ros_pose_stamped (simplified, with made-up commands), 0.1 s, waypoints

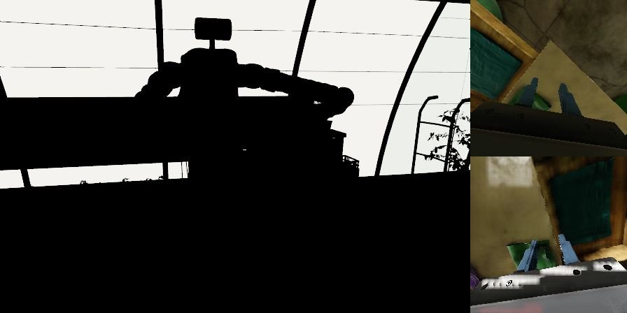R 700 28 892, -1 0 -100, -100 6 1, 39. L 735 290 908, 5 -6 -100, 89 46 1, 42. Base. Camera 2051 -315 1282, -95 22 -23, 22 97 1
right_pose: {position: {x: 0.6996, y: 0.0278, z: 0.8922}, orientation: {x: 0.687, y: -0.727, z: -0.004, w: 0.004}}
right_gripper: {position: 0.0392}
left_pose: {position: {x: 0.7345, y: 0.2898, z: 0.9078}, orientation: {x: 0.520, y: 0.853, z: -0.016, w: 0.036}}
left_gripper: {position: 0.0419}
base: {forward: 0.0000, left: 0.0000, turn_left: 0.000}

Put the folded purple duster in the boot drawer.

right_pose: {position: {x: 0.7291, y: 0.0458, z: 0.8911}, orientation: {x: 0.688, y: -0.725, z: 0.004, w: -0.001}}
right_gripper: {position: 0.0399}
left_pose: {position: {x: 0.7745, y: 0.3022, z: 0.9116}, orientation: {x: 0.474, y: 0.879, z: -0.022, w: 0.042}}
